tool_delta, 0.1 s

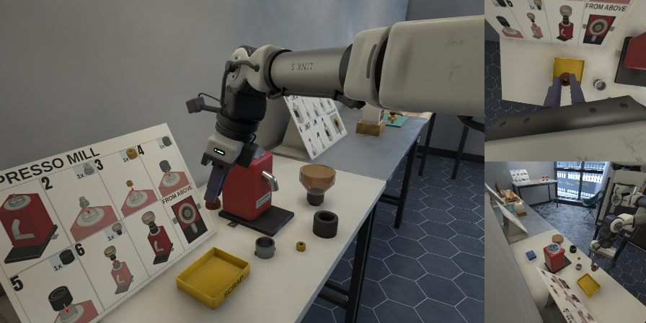R -54 266 506, -32 94 9, 28 0 96, 17. Camera 471, 0 38 93, 100 1 0

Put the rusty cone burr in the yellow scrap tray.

R481498552502501494494
